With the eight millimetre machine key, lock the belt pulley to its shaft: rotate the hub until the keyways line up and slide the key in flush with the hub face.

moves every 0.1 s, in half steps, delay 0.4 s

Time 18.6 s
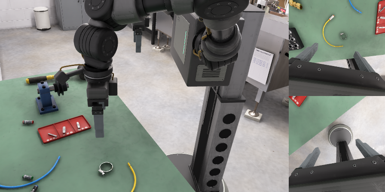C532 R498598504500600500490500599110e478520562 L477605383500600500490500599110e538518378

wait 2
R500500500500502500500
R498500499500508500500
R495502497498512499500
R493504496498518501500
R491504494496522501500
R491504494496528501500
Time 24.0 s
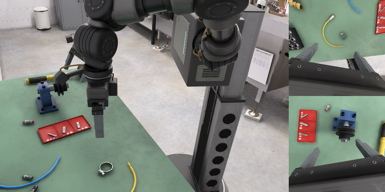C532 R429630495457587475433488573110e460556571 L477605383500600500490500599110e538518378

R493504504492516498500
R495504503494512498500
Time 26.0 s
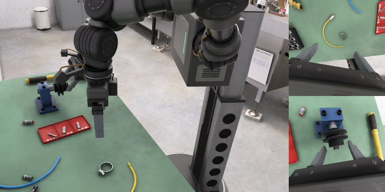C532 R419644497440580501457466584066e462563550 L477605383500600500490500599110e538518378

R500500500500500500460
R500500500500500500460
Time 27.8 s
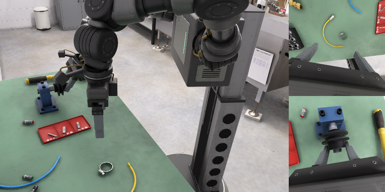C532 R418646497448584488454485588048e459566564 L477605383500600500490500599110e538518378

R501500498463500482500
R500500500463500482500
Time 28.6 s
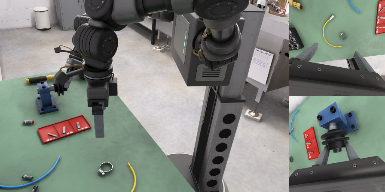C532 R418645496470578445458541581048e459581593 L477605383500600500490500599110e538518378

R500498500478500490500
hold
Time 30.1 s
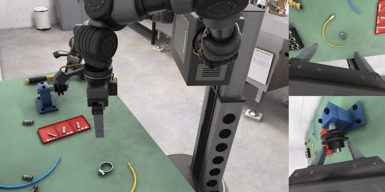C532 R418645496482561423467570563065e463592603 L477605383500600500490500599110e538518378

R512410493508466519500e493422488
R517414475508466519495
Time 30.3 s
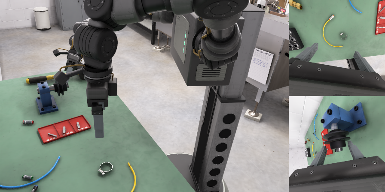C532 R418639498483561423463569563065e463587605 L477605383500600500490500599110e538518378

R519420460508466519500
R524430446508466519493
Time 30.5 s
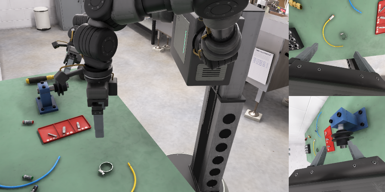C532 R419630500487562422454565560065e462579606 L477605383500600500490500599110e538518378

R529440435507466520500
R533456428507466520495
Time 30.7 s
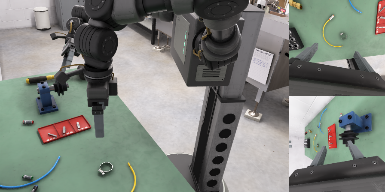C532 R420621499492563423443560555065e462572604 L477605383500600500490500599110e538518378

R537472423508466519500
R538490419508466519496e500462413
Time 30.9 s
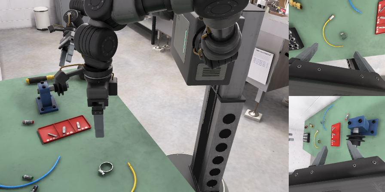C532 R423614494497564424433555549055e461566598 L477605383500600500490500599110e538518377

R537510417507466520500
R534530424507468520495
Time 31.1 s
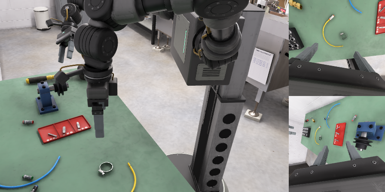C532 R426608488501566425424549542050e460561591 L477605383500600500490500599110e538518377

R530548432508468519500
R525566445508466519495
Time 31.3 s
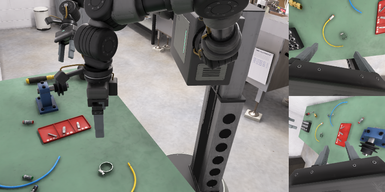C532 R429606480505568427416543534045e460557582 L477605383500600500490500599110e538518378

R521576454507466520500
R518582463507468520500
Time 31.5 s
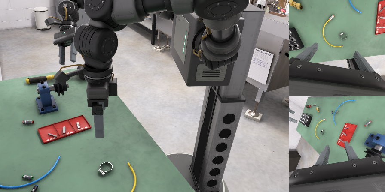C532 R433607471509571430410536524041e460556574 L477605383500600500490500599110e538518378

R516586469507468520500
R513586473507466520500
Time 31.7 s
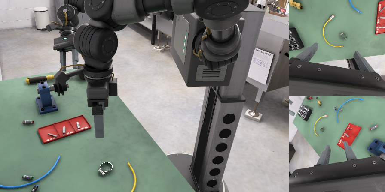C532 R436613465512573433406529515036e460557565 L477605383500600500490500599110e538518378

R511588474507466520500
R511588476508468519500e518530432
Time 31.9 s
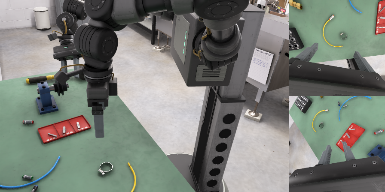C532 R438621460515576437403522504036e461560558 L477605383500600500490500599110e538518378

R509588480508468519500
R508582486506472518500
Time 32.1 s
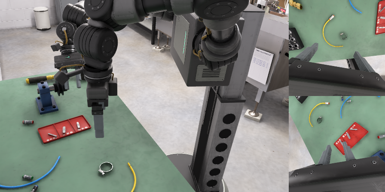C532 R439629457517578440401516493036e462563552 L477605383500600500490500599110e538518378

R505570489503480513500
R503550495502488507500
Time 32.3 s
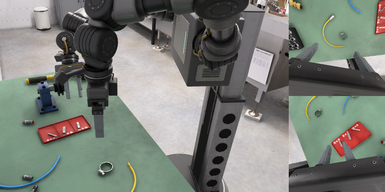C532 R440638455518581444402509481036e463566545 L477605383500600500490500599110e538518378

hold
hold
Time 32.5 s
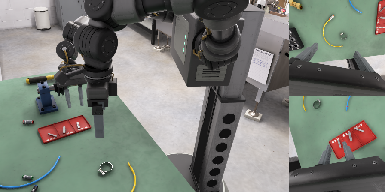C532 R441647453519584449404504471036e465570539 L477605383500600500490500599110e538518378

hold
hold
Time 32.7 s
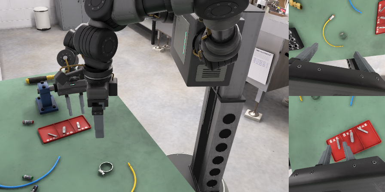C532 R442654452519585451406501465036e466574536 L477605383500600500490500599110e538518378

R499512498500498500482
R497526495
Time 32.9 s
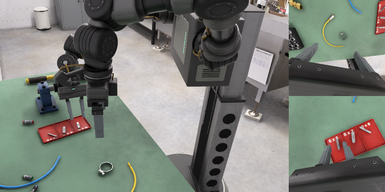C532 R442655452520585451407500463036e466574536 L477605383500600500490500599110e538518378

R500530494500498500500
R501526498
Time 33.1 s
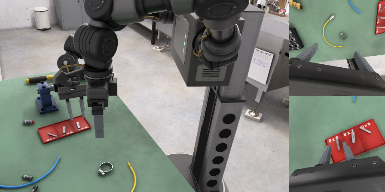C532 R442655452519585451407500463036e466574536 L477605383500600500490500599110e538518378

R500518500
R499512502
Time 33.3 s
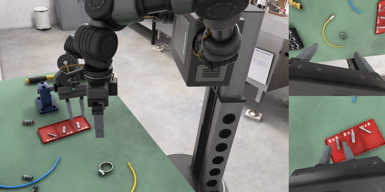C532 R442657451520585451407500463032e467576534 L477605383500600500490500599110e538518378

hold
hold
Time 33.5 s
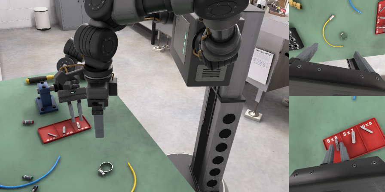C532 R442660451520585452407500462018e468578533 L477605383500600500490500599110e538518378

R500500500
R500500500500500500483
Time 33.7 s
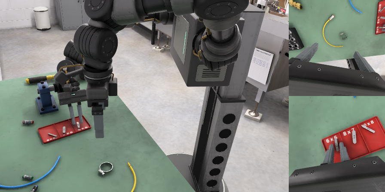C532 R441661451520585452407500462018e468579533 L477605383500600500490500599110e538518378

hold
hold
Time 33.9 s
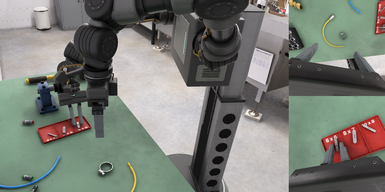C532 R441662451520585452407500462017e468579533 L477605383500600500490500599110e538518378

hold
hold
hold
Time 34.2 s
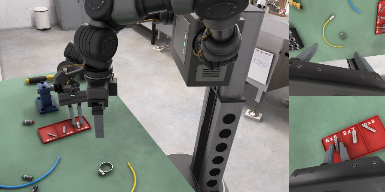C532 R441662451520585452407500462016e468579533 L477605383500600500490500599110e538518378

R501478502500502500500
R499454504500506500500
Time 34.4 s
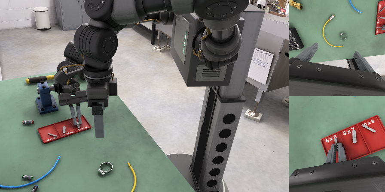C532 R441662451520585452407500462007e468579533 L477605383500600500490500599110e538518378

R497440510502518501500
R496442514502530501500
R493448525502536499500e482450551
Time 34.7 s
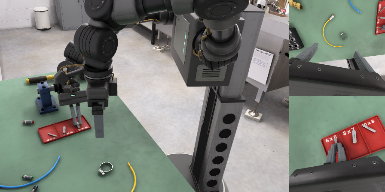C532 R441662451520585452407500462007e467578534 L477605383500600500490500599110e538518378

R491452533501538498500e483454558
R487460540501538498500e484462562
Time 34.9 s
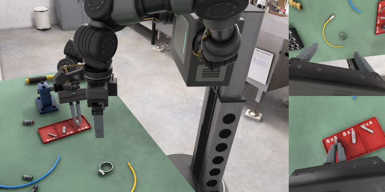C532 R441656451518585451406500465007e466574536 L477605383500600500490500599110e538518378

R486464546502538499500e485476558
R485468548502538499500e488478555
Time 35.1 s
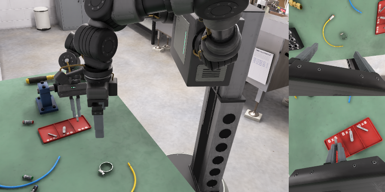C532 R441651453512586450403500476007e464569542 L477605383500600500490500599110e538518378

R485468550502538501500e491476551
R485470548502538501500e495472550
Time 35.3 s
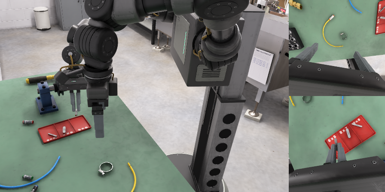C532 R440646456506586449401501490007e463565548 L477605383500600500490500599110e538519378

R487468548502538499500
R485468548502538499500
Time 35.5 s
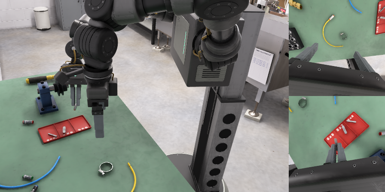C532 R438643461500586449400501503007e461563554 L477605383500600500490500599110e538518378

R485468548502538499500
R485470548502538499500
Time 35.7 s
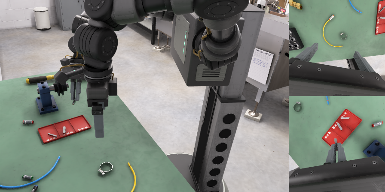C532 R437640466493586450401501516007e461560559 L477605383500600500490500599110e538518378

R485470548502538499500
R487470548502538499500
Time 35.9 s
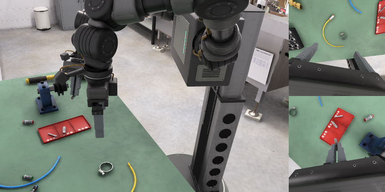C532 R436636471487587452404501529007e460558563 L477605383500600500490500599110e538518378

R485468550502538501500e507468520
R485470548502538501500e509466515
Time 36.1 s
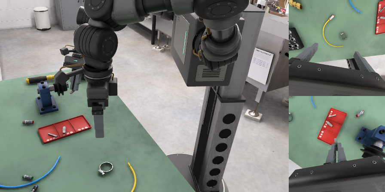C532 R434633476481587455409501542007e461555566 L477605383500600500490500599110e538518378

R485472550502538499500
R484480552502538499500
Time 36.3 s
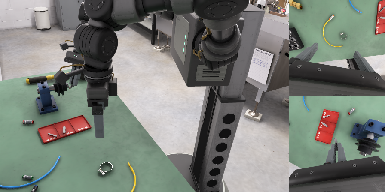C532 R432630480475588459416501554007e461553568 L477605383500600500490500599110e538518378

R484488554502538499500
R483504556502538499500
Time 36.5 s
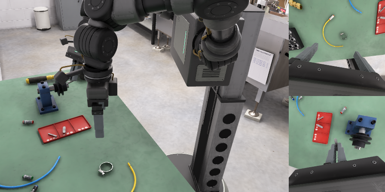C532 R431627485470588463423501564007e462549570 L477605383500600500490500599110e538518378

R484512552502536499500
R491512535502524501500
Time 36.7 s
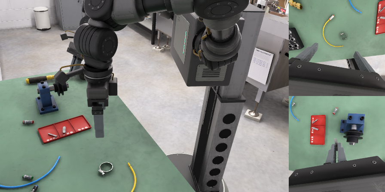C532 R430625490466588467433501574007e462547572 L477605383500600500490500599110e538518378

hold
hold
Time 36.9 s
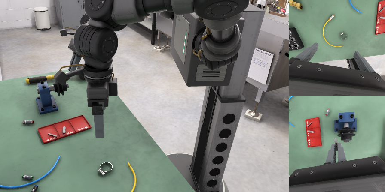C532 R428624496462588473443501582007e463546573 L477605383500600500490500599110e538518378

hold
hold
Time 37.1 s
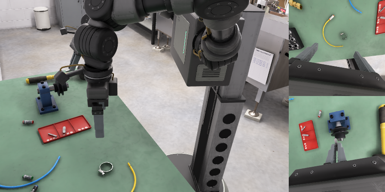C532 R426625501459589478453501588007e462547574 L477605383500600500490500599110e538518378

R506536502e495516497
R511568505
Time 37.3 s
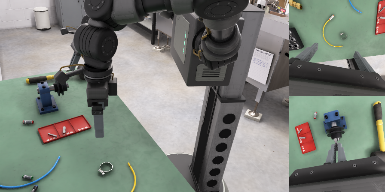C532 R426625501459589479455500589007e462547574 L477605383500600500490500599110e538518378

R511574505
R505552503
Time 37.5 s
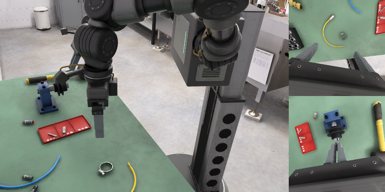C532 R426625501459589479455500589007e462547574 L477605383500600500490500599110e538518378

R501530502
R500516500
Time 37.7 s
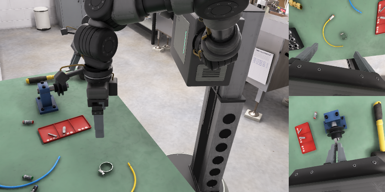C532 R427630501459589479455500589007e461550573 L477605383500600500490500599110e538518378

R496504499
R495502497
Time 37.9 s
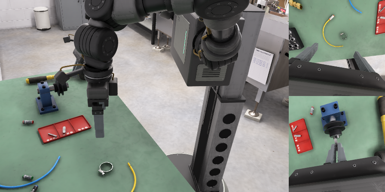C532 R428637502459589479455500589007e460554573 L477605383500600500490500599110e538518378

R493500496
R493500496
